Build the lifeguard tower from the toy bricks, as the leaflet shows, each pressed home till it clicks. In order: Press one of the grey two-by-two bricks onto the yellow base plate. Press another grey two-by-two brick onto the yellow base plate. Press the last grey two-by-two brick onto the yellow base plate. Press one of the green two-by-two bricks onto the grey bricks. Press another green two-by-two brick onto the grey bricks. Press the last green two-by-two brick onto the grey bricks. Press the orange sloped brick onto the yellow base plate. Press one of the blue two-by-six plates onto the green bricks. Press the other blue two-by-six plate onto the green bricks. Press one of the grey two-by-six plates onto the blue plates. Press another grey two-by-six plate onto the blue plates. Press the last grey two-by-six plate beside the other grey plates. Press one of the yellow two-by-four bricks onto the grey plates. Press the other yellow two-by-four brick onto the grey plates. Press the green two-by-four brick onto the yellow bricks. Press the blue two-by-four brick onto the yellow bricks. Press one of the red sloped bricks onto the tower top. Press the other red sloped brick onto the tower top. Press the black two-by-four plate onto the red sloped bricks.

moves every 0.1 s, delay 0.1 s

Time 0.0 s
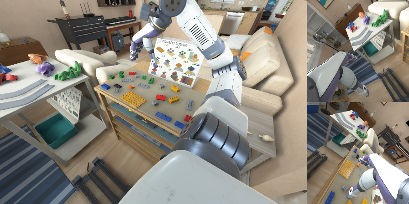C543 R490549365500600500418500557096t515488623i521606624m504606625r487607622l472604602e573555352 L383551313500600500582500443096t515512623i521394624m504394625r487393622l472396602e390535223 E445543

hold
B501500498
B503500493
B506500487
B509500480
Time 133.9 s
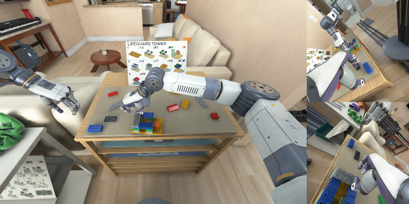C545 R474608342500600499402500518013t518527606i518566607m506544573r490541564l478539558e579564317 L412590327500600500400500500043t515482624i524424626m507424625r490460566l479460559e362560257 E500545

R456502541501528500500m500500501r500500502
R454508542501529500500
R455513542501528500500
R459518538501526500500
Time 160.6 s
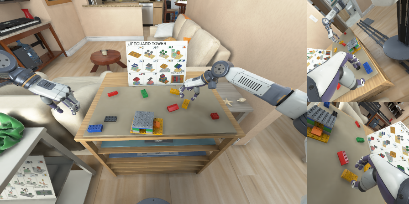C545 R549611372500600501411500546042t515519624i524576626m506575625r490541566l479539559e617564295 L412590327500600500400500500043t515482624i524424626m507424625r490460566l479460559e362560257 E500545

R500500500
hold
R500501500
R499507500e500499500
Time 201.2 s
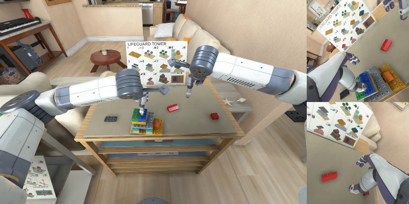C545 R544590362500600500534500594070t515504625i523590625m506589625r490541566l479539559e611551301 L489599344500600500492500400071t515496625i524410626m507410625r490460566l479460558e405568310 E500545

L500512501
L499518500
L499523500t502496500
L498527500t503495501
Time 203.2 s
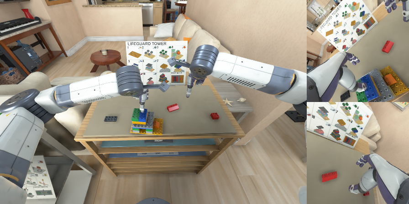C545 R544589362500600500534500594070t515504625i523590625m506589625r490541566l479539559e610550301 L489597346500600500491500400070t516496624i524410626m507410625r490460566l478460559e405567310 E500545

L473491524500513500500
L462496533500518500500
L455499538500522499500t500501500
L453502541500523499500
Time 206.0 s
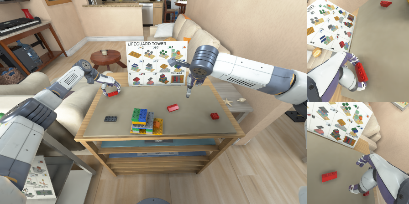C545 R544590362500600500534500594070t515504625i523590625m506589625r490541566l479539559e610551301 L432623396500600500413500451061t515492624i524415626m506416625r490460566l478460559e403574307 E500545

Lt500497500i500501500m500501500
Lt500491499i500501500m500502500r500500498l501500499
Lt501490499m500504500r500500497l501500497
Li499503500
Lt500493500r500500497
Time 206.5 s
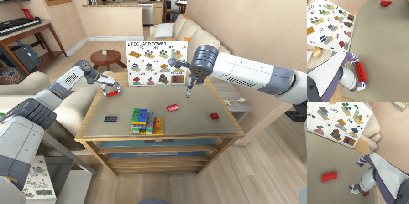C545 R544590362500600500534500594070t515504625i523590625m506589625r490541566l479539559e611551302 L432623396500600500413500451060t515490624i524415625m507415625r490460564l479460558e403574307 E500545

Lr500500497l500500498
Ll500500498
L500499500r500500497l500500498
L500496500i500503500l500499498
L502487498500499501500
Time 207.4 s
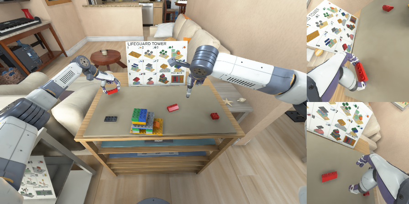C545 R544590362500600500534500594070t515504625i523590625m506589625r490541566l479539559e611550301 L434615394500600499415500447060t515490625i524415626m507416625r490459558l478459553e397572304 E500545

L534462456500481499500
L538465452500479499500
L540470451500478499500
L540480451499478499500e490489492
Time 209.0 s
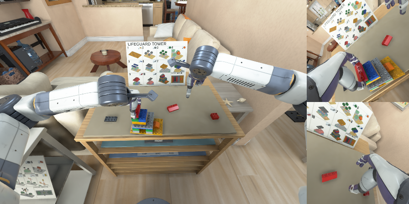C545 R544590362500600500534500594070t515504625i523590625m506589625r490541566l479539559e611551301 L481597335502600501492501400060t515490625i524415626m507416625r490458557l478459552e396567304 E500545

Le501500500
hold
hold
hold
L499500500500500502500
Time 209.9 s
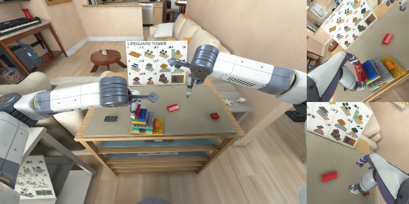C545 R544589362500600500534500594070t515504625i523590625m506589625r490541566l479539559e610550301 L480598335499600502492502400060t515490625i524415626m507416625r490458557l478459552e396566305 E500545

L500502500
L500502500
hold
hold
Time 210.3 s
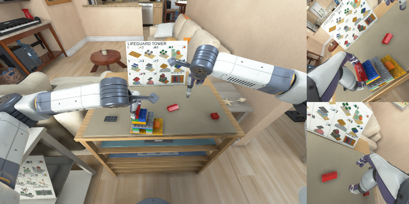C545 R544589362500600500534500594070t515504625i523590625m506589625r490541566l479539559e610550301 L480598335499600502492502400060t515490625i524415626m507415625r490458557l478459552e396567305 E500545

L500504500t501485499i500507500m499508499r500500501
L500508500t502473496i499513499m499514497
L500510500t502466493i499517498m499517496r499500500
L499511500r499499499l500499499
L499510500t503465492i499517498m500518496r500499498
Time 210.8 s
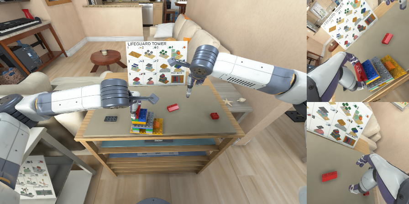C545 R544589362500600500534500594070t515504625i523590625m506589625r490541566l479539559e610550302 L480599336500600503492503400058t515489624i524416625m506417625r490458558l478459552e396568305 E500545

L499507500t502474496i499513499m500513498
L499504500t500491500i500504500m500505500r500501500l500501500
L499502500t500501500i500499500m500499500r500501501l500501501
L500501500t500503500i500497500m500497500
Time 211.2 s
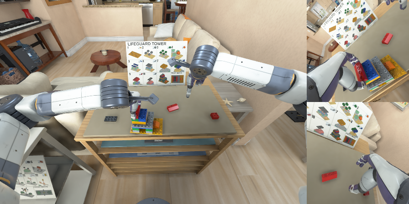C545 R544589362500600500534500594070t515504625i523590625m506589625r490541566l479539559e610550302 L480599336500600503492502400058t515490624i524416625m506417625r490457557l478458551e396568305 E500545

L500500500t500505500i500495500m500495500
L500496500t500505500i500494500m500494500r500501504l501500502
L500491500i500497500m500497500l501502503
L500487502l501502505
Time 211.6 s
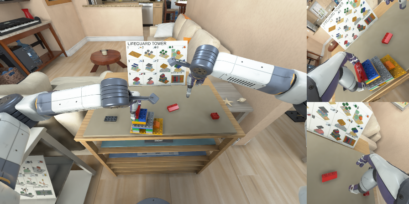C545 R544589362500600500534500594070t515504625i523590625m506589625r490541566l479539559e611550301 L480599335499600502492502400068t515495624i524411625m506412625r490458558l478459553e396567305 E500545

L500486505t500501500r500500502
L500489513t500499500r500500502l500500504
L501493521499499500500t500499500r500500502l500500502
L502499524r500500502
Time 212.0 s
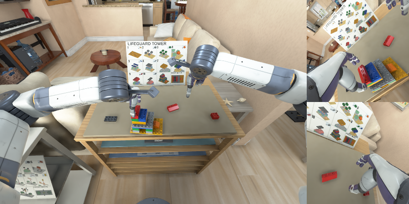C545 R544589362500600500534500594070t515504625i523590625m506589625r490541566l479539559e611550302 L480593338499600502492502400071t515496624i524410625m506410625r490459562l479461558e397565306 E500545

L502502522499500499500r500500502l501500501
L501505514
L500507507r500500502
L500512502500500500500r500501501
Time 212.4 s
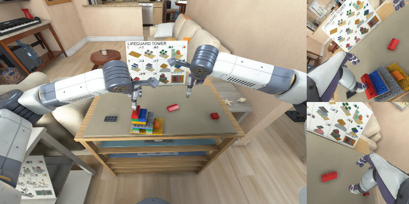C545 R544589362500600500534500594070t515504625i523590625m506589625r490541566l479539559e610550301 L481594346500600500492500400070t515496624i524410625m506410625r490459565l479461559e399565307 E500545

L500515500r500501501e498504498
L499521499
L498523499
L499523499
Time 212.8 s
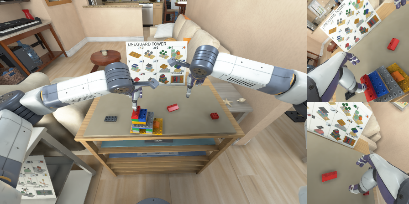C545 R544589362500600500534500594070t515504625i523590625m506589625r490541566l479539559e610551302 L481596347501600500492500400071t514497624i524410625m506410625r490460566l479461559e398566307 E500545

L499522499t502498501
L499515499
L498508499
L498500499t503498501
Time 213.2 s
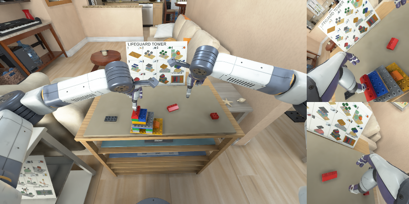C545 R544590362500600500534500594070t515504625i523590625m506589625r490541566l479539559e610551302 L481596347501600497492497400071t513496624i524410625m506410625r490460566l479461559e399566307 E500545

L499493499t503498501
L500492499
Lt500500501
L500499500t499501500
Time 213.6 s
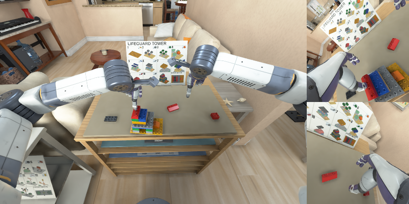C545 R544589362500600500534500594070t515504625i523590625m506589625r490541566l479539559e611550301 L481594346500600499492499400069t516494625i524410625m506410625r490460566l479461559e399565307 E500545

hold
Lt499501499
hold
Rt500498500i500502500m500502500 L500499500
R499500500500502500500 L500497500
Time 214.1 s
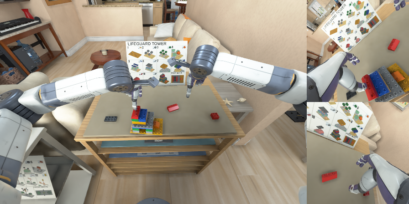C545 R544589362500600500534500594070t515504625i523590625m506589625r490541566l479539559e611550301 L481594346500600500492500400070t515496624i524410625m506410625r490460566l479461559e399565307 E500545

R497501501500504500500 L499493500
R492503501500511500500 L492487500500503500500
R488507502500518499500 L483482499500508500500
R482515503500525499500e468502522 L466486498500517500500
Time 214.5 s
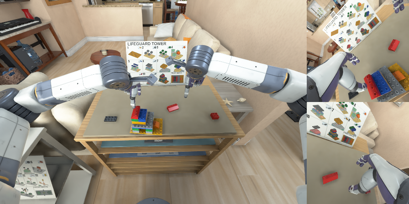C545 R542590362500600500544500590074t515503625i524591625m506591625r490541566l479539559e608551303 L479590346500600500489500401070t515496624i524410625m506410625r490460566l479461559e397563306 E500545

R478525503500529500500e462496523 L450494497500524500500
R477534503500531500500e455490523 L438500497500529500500
R478537503500531499500e455491520 L436501496500531499500
R482535503500528499500e458493516 L440503497500529499500
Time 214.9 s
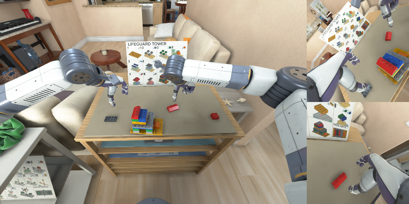C545 R534601364500600500576500565074t515503625i524591625m506591625r490541566l479539559e593549313 L458587345499600500456500410070t515496624i524410625m506410625r490460566l479461559e380562290 E500545

R486529503500523500500e463493512 L450505498500525500500
R491519502500515500500e475495507 L467506499500517500500
R495510501500508500500e487497503 L482504499500509500500
Re495498501
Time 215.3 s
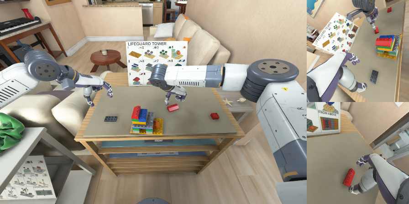C545 R529612364501600500591499540074t515503625i524591625m506591625r490541566l479539559e578547318 L441589344500600500431500428070t515496624i524410625m506410625r490460566l479461559e368562272 E500545

L498501500
hold
hold
R500506500 L500500500
R501513499500500501500
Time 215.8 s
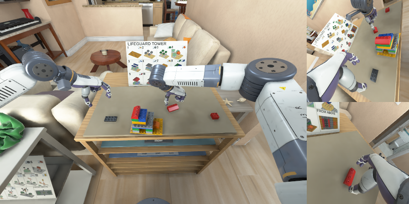C545 R528612364501600500592500539074t515503625i524591625m506591625r490541566l479539559e576546318 L439589344500600500430500429070t515496624i524410625m506410625r490460566l479461559e367562270 E500545

R501519499
R501521499t500503500i500495500m500495500
R500519500501499500500
R500515500i500495500m500495500
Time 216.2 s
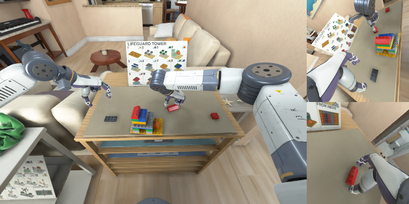C545 R528619364500600500592500539073t515503625i523591625m506590625r490541566l479539559e576550318 L439589344500600500430500429070t515496624i524410625m506410625r490460566l479461559e367562270 E500545

R500509500500500500500t500503500i500495500m500495500
R500504500i500495500m500495500
R500502500t500503500i500495500m500495500
Rt500499500i500495500m500499500
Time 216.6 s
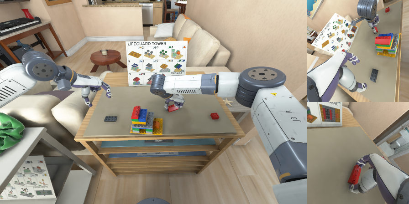C545 R528623364500600500592500540062t515506625i523584625m506584625r490541566l479539559e576553318 L439589344500600500430500429070t515496624i524410625m506410625r490460566l479461559e367562270 E500545

Rt500502500i500499500m500499500
Rt500507500i500498500m500497500r500500498l500500498
Rr500500497
Ri500497500l501500497
Rt500507500i500496500m500496500r500500497
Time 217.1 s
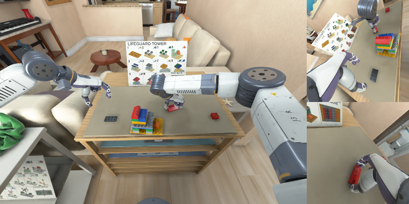C545 R529623364500600500592500540060t515507625i524582625m506582625r490541563l479539558e576553318 L439589344500600500430500429070t515496624i524410625m506410625r490460566l479461559e367562270 E500545

R500500500r500500497l501501498
Rm500496499l500500498
R500498500r500500497l500500498
R500494500
R498483498500498500500r500501498l500501498e502487499
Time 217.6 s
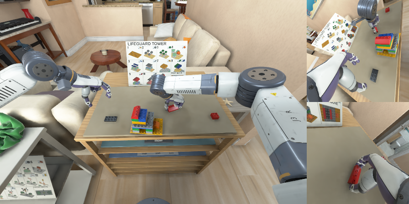C545 R528623364500600500592500540060t515507625i524582626m507582625r490540560l479540555e576553318 L439589344500600500430500429070t515496624i524410625m506410625r490460566l479461559e367562270 E500545

R493469495500495500500
R484457489500488500500e502470497
R473452481500480500500t501507500r500501499l500501499e498458495
R464453474500472500500e495457494
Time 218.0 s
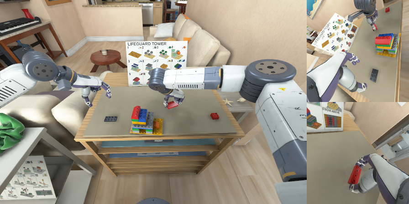C545 R525612362500600500588500547060t515507625i524582626m507582625r490541558l478541553e577545318 L439590344500600500430500429070t515496624i524410625m506410625r490460566l479461559e367562270 E500545

R459458469500468500500e494467494
R457471468500466500500e493479496
R456484469500466500500e491486498
R457494470499467500500
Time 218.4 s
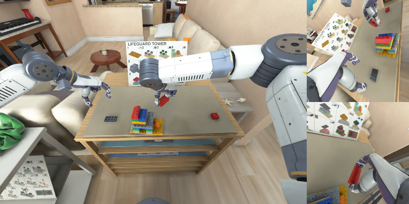C545 R509595350500600501560500580060t516507625i524582626m507582625r490542557l478541552e575531316 L439590344500600500430500429070t515496624i524410625m506410625r490460566l479461559e367562271 E500545

R458499470499468500500
R464500474500472501500e491508504
R474502480500479501500e494507503
R485504488499487501500e496506502
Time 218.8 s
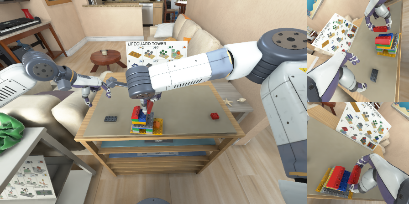C545 R493594338500600500519500598060t516507625i524582626m507582625r490542557l478541552e570530316 L439589344500600500430500429070t515496624i524410625m506410625r490460566l479461559e367562270 E500545

R493507496
R498509499500499500500
R500507500
R501504500
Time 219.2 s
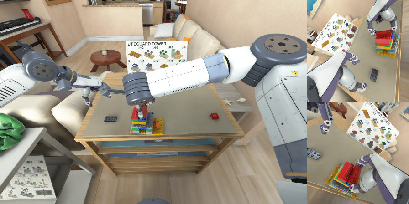C545 R488596335500600500508500600060t516507625i524582626m507582625r490542557l478541552e568532317 L439590344500600500430500429070t515496624i524410625m506410625r490460566l479461559e367562270 E500545

hold
hold
hold
R498501501500499501500
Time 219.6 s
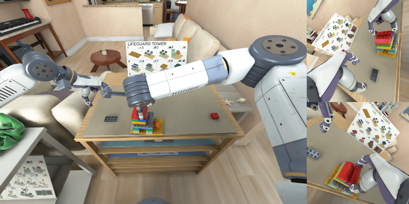C545 R488597335500600500508500600060t516507625i524582626m507582625r490542557l478541552e568533317 L439590344500600500430500429070t515496624i524410625m506410625r490460566l479461559e367562270 E500545

R497502501500499502500
hold
R499501500500500501500
R499501500
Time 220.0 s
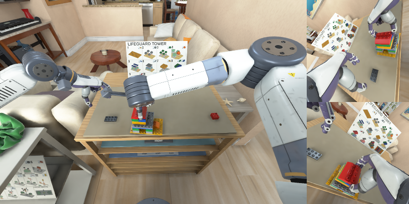C545 R488598335498600500507500600060t516507625i524582626m507582625r490542557l478541552e569534317 L439590344500600500430500429070t515496624i524410625m506410625r490460566l479461559e367562270 E500545

R499502500
R500503500
R500503500
hold
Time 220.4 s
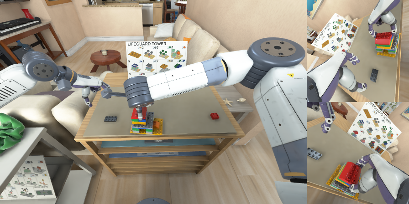C545 R487599335498600500507500600060t515507625i524582626m506582625r490542557l478541552e569534318 L439590344500600500430500429070t515496624i524410625m506410625r490460566l479461559e367562270 E500545

hold
R499501499t500511500i499495500m500495500
Rt501521498i499490499m500490499r500500501l501499501
R499504499t502533495i499484498m500485497
R499508500t502534494i499483497m499483496r499501499l500500499
R500510500t502534493i499481497m499482496
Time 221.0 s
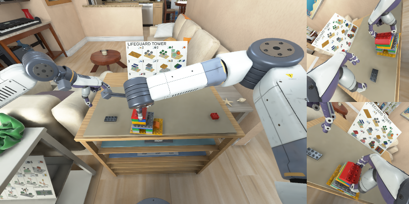C545 R487599335498600500507500600058t515509625i524582625m507582625r490542558l479541553e568535318 L439590344500600500430500429070t515496624i524410625m506410625r490460566l479461559e367562271 E500545

R500512500
R500510500t503535493
R500508500t502527497i499487499m500487498r500500499
R500505500t501509500i500496500m500496500r500500499
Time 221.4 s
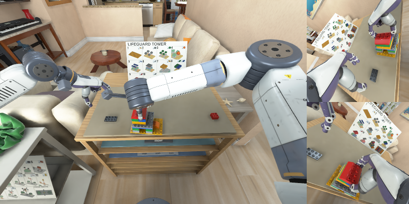C545 R487600336497600501507499600057t515508624i524581625m506581625r489543557l478541551e568535318 L439590344500600500430500429070t515496624i524410625m506410625r490460566l479461559e367562271 E500545

R500502499t500499500i500501500m500501500r500500501
R500501499t500497500i500503500m500503500r500500501
R500500499t500495500i500505500m500505500
R500496500t500495500i500508500m500507500r500500503l501499504
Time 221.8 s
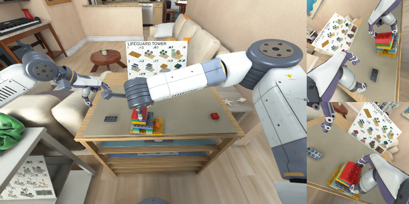C545 R487599335498600500507500600063t515506624i524583625m506583625r490543557l478541551e569535318 L439590344500600500430500429070t515496624i524410625m506410625r490460566l479461559e367562270 E500545

R500491500t500498500i500506500r500498506l500499503
R500488502t500501500i500503500l500500504
R501487505m500501500r500500503l500500503
R502489513500500499500r500500502l500500503e502493498
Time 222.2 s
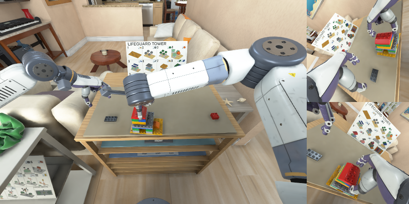C545 R487596336498600500507500600072t515503624i524590625m506590625r490541563l478541555e569534317 L439589344500600500430500429070t515496624i524410625m506410625r490460566l479461559e367562270 E500545

R502493520r500500502e501494498
R502499523500501499500r500499503l500500502
R503502521500501499500r500500502
R502505513r500499501
